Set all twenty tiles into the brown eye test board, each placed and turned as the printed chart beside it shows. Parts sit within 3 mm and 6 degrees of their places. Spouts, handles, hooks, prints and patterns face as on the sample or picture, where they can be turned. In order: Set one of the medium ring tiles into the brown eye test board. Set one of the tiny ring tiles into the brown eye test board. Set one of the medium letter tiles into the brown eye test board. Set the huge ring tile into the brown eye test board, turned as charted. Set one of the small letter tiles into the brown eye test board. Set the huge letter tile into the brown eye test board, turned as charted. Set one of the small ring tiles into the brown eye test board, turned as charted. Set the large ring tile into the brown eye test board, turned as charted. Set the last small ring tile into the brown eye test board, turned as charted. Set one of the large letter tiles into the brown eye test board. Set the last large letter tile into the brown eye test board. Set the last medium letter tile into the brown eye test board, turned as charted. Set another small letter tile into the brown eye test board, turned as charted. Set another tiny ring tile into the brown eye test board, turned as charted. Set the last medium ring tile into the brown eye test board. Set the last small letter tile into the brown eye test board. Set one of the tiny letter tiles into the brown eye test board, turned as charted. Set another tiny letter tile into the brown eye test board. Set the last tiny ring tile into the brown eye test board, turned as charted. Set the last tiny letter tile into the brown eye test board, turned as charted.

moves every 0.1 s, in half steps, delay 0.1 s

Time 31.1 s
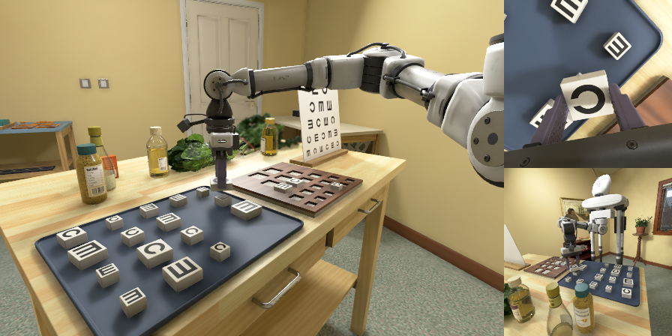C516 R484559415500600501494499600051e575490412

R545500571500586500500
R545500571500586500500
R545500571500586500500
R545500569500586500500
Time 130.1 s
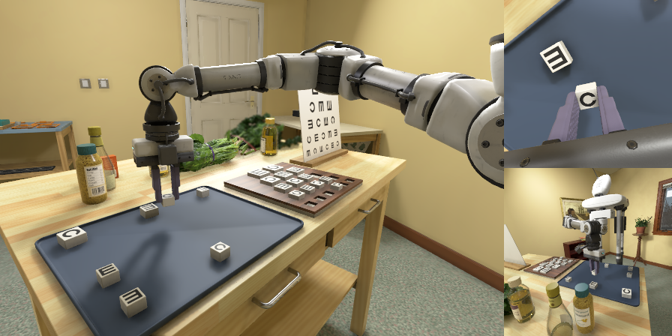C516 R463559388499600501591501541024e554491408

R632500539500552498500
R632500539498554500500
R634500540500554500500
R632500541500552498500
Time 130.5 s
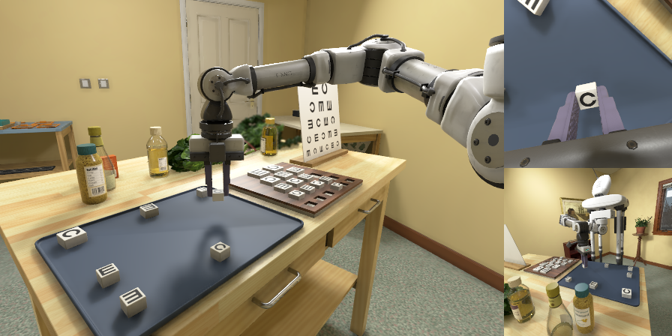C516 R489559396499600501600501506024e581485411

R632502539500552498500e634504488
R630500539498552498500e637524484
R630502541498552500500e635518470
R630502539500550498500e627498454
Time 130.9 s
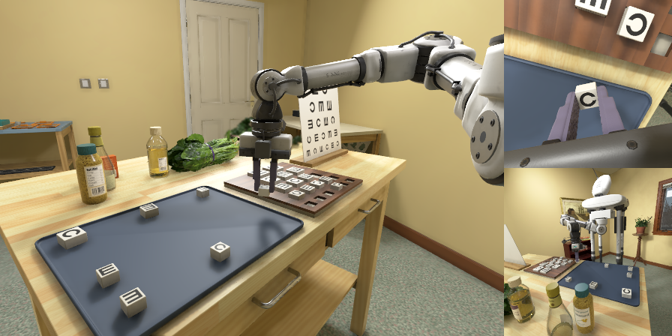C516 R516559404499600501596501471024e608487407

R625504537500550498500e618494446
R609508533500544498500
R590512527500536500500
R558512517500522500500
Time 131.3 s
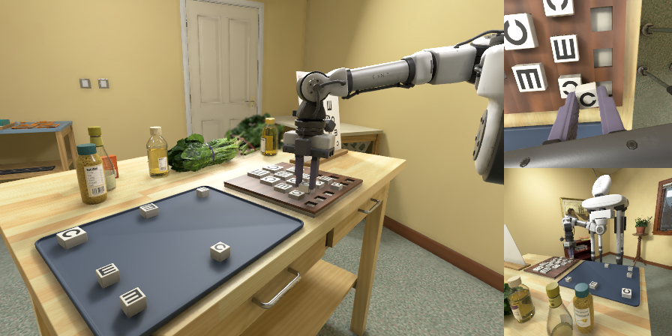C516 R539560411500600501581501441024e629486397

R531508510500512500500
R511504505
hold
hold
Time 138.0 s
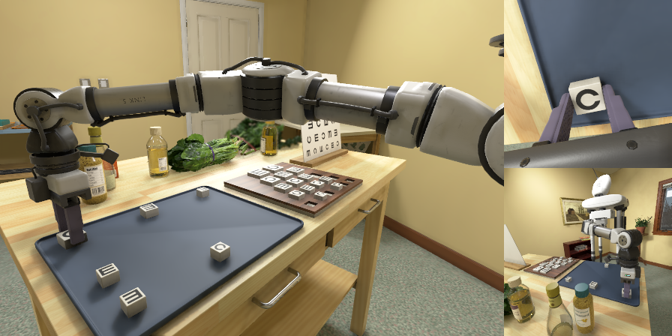C516 R419568363500600500581501441036e508503376

R500500500500500500490
R500500500500500500490
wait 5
R500490500
R502478502
R511464509
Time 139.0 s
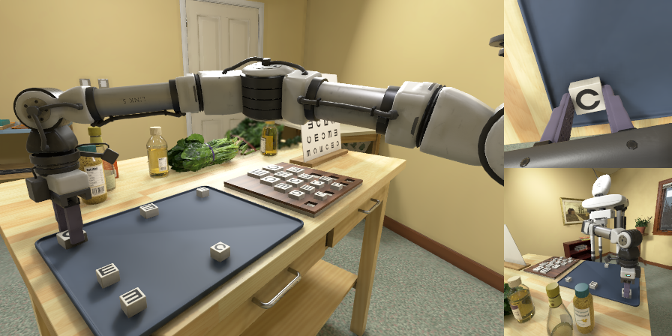C516 R419567363500600500581501442036e508502376

R524460517
R549462536500502500500
R573470554
R597484571
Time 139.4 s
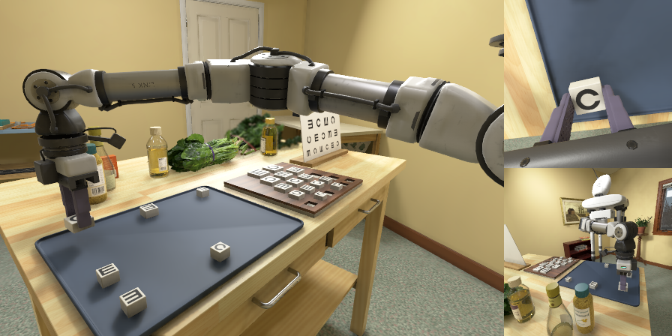C516 R425560368499600501581501441036e517496385

R608494578500502498500
R614500581
R614500581
R616500581500502498500
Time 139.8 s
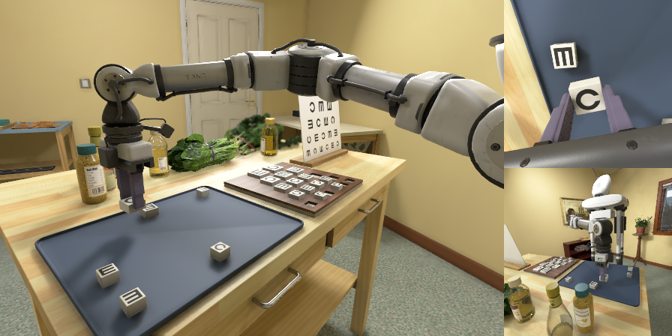C516 R446559384499600501580501440036e538491401

R614500581e617492550
R614500581498502500500
R612500581498502500500
R615500583
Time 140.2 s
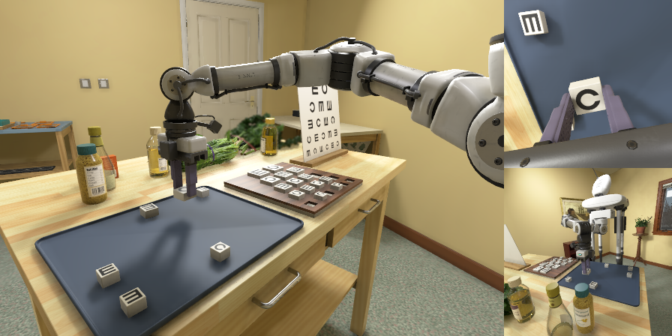C516 R469559400499600501579501439036e562489410

R614500581500502498500
R612500581
R612500581500502498500
R612500581500504500500
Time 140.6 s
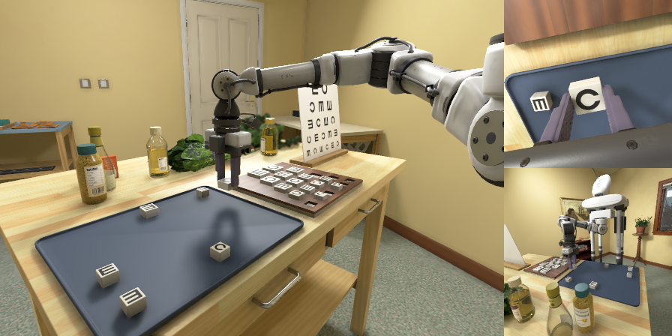C516 R492559417500600500579501438036e584488412

R612500581
R612500581e597506484
R612500581502502498500e588508481
R612500581
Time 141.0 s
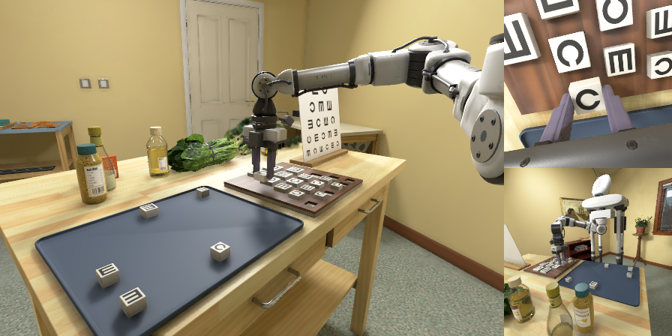C516 R515559433499600500578501437036e604489409

R612500581
R612502581500502500500
R608506580
R595510569500502500500
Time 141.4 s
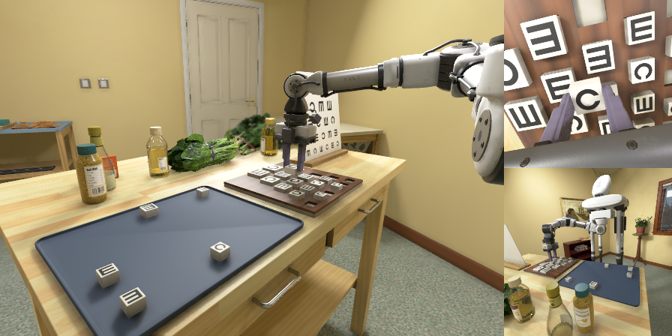C516 R538559449500600501577501436036e617491405

R577510557
R551508536
R528506519500502500500
R511504507
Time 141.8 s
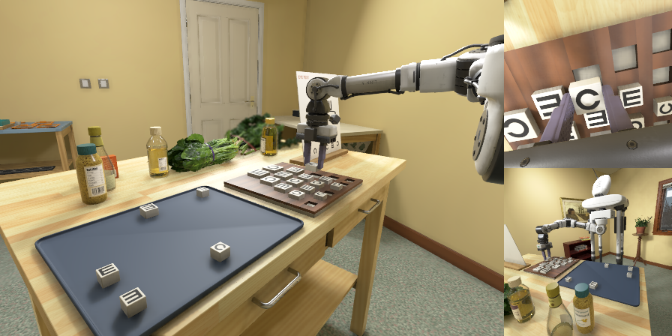C516 R552561459500600501576500435036e622492403

hold
hold
hold
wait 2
R498500500
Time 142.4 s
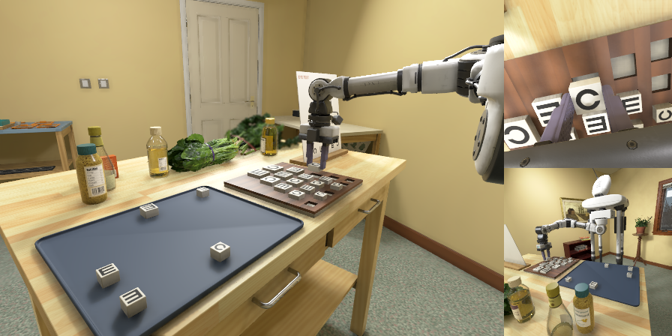C516 R552561460500600501576500435036e622493403

hold
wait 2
R500510498
R498520498
R498524500
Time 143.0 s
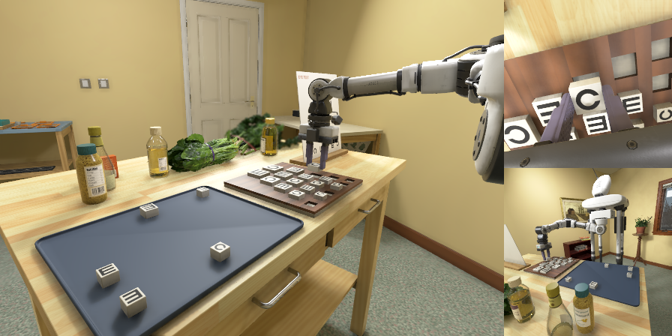C516 R552562459500600501576500435036e622493403

R498520502
R500518502
R500514500
R500512500
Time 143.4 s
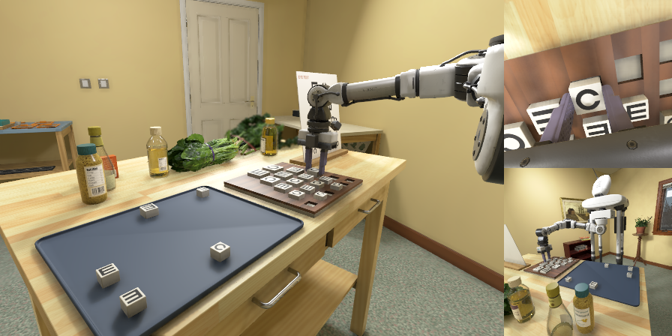C516 R552566460500600501576501435036e622495404

R500512500
hold
hold
hold
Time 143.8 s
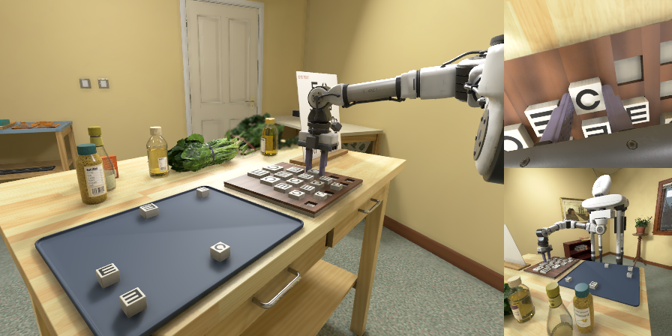C516 R552567460500600500576500435036e622495404

hold
R500500500502500500510
R500500500500500500508
hold
hold
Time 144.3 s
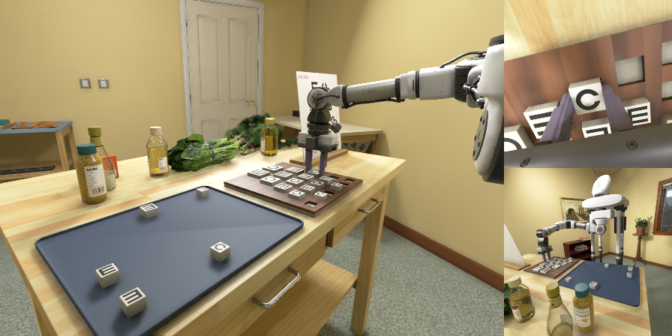C516 R552567460500600501576500435040e622495404

hold
hold
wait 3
R500490500
R498478500
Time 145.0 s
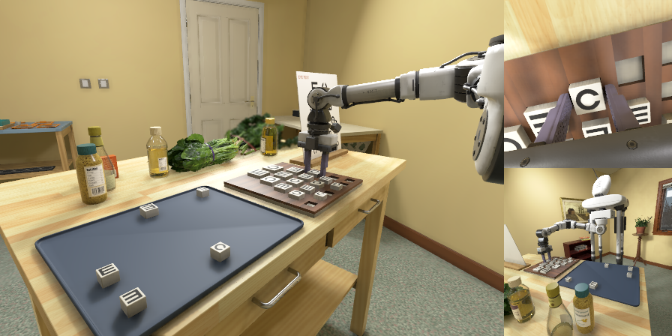C516 R552567460500600501576500435044e622495404

R494464497
R485462492
R463470478
R439484461
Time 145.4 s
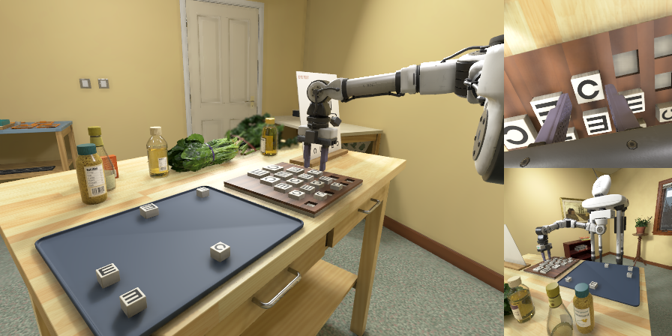C516 R550560459500600501576500435044e621492404

R413494446500502500500e460494517
R398498436e446496523
R389500431500502500500e436496524
R387500431500502500500
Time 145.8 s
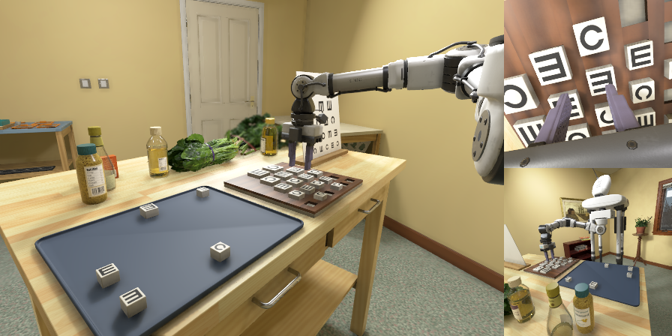C516 R532559448500600501575500434044e611490408

R387500431
R387500429500502500500
R387500429500504500500
R387500429
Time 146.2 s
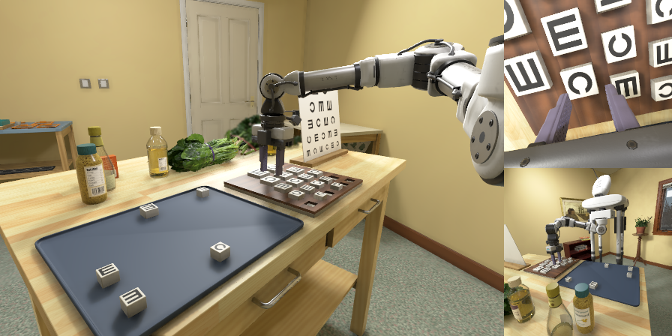C516 R510559433500600501574500433044e594489411

R387500431
R387500431500502500500
R387500431
R387500431500504502500e394512493
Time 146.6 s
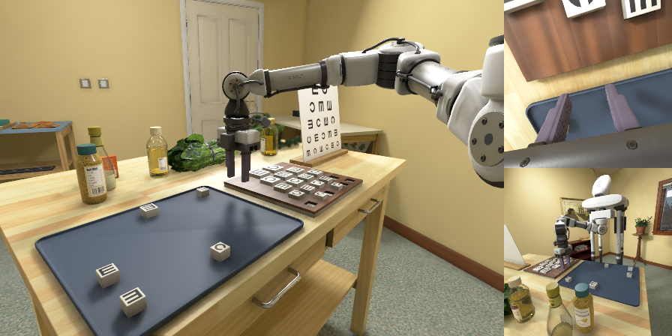C516 R487559419501600501573500431044e573488412

R387500431
R385500431
R387504431500502500500
R389506433
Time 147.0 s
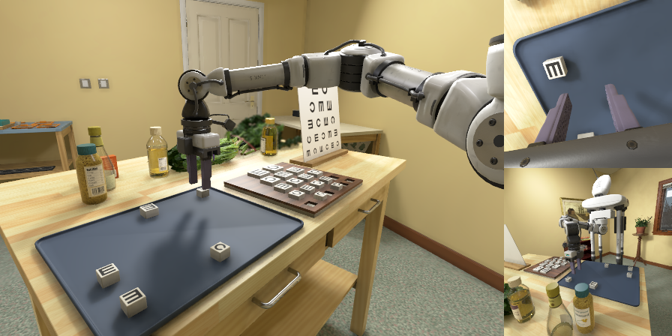C516 R464559405500600501572501430044e550491407

R404510441500502500500
R422512451500502502500
R450510468
R472506483
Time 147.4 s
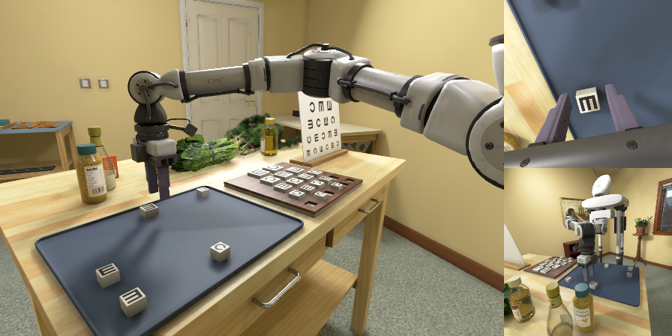C516 R446561394500600501570500429044e534494400

R490504497
hold
hold
hold
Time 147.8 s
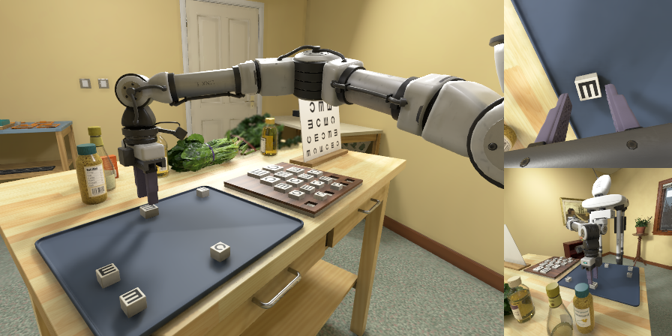C516 R444562393500600501570501429044e533495399

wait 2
R500514498
R500528498
R500536498
R500530500
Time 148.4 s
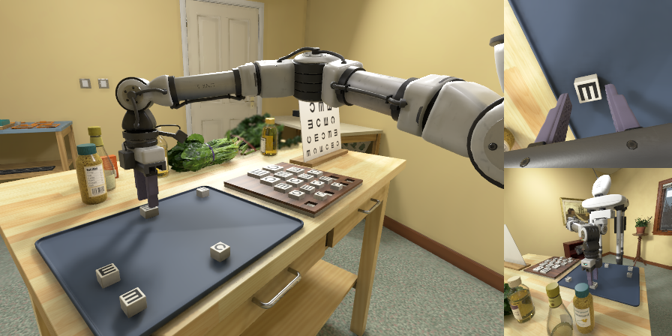C516 R444565393500600501570501429044e533497399

R500516500
hold
hold
R500500500500502500460
R500500500500502500460
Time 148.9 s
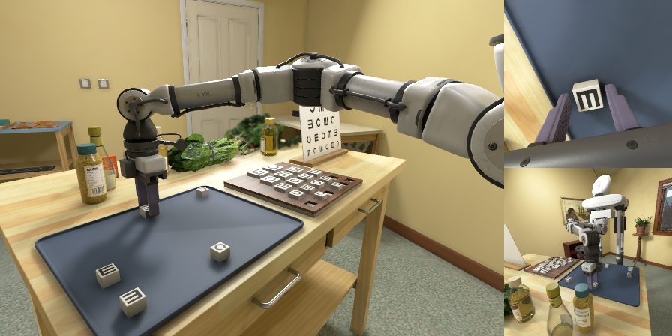C516 R444568393500600501570501429044e533498400

R500500500500500500460
hold
hold
R500500500500500500469
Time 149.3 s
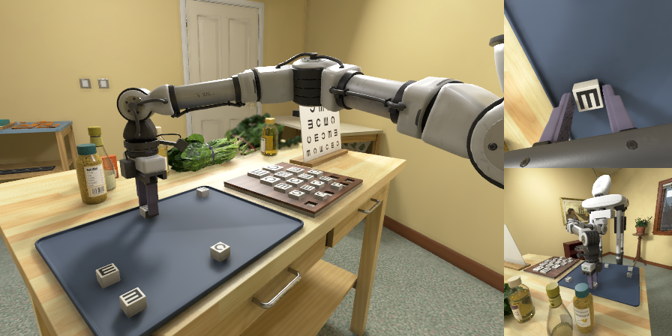C516 R443568393500600501570501429030e533498400

hold
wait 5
R500490500
R502480500
R513466505
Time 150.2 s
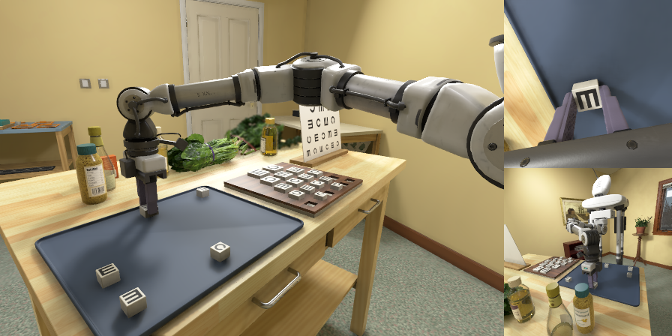C516 R444567393500600501570501429030e533497400

R526460513
R554460528
R582470543500498500500
R607484554
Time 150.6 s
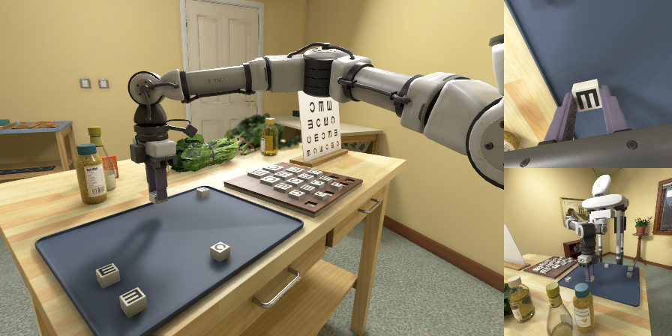C516 R453559398499600501570502429030e543491404

R618494560498498498500
R624500562498498498500e621492534
R624500562500496498500e622496526
R624500562
